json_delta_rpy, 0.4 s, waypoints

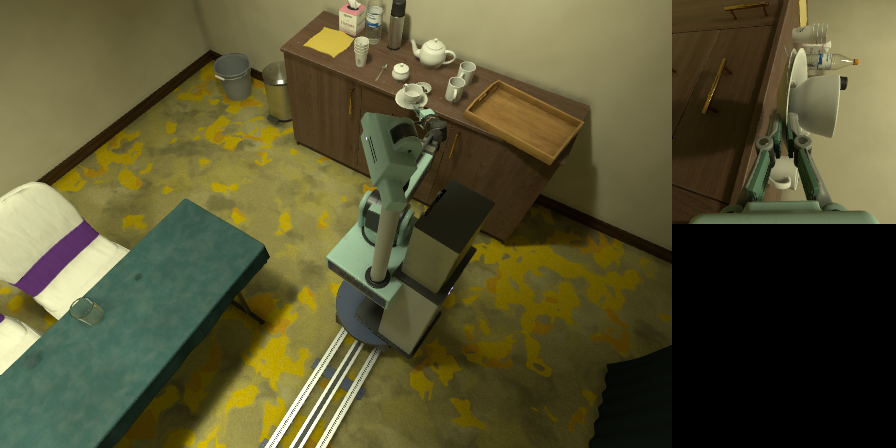R 300 -634 900, 78 -57 -27, 22 -16 96, 5. Base. Camera -304 727 2180, 33 -42 -84, -78 -62 0

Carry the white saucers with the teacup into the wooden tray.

{"arm": {"position": {"x": 0.2, "y": 0.7, "z": 1.6}, "rotation": {"roll": -0.4, "pitch": -0.5, "yaw": 0.1}, "grip": 0.00}, "base": {"forward": 1.3, "left": -12.8, "turn_left": -8.5}}
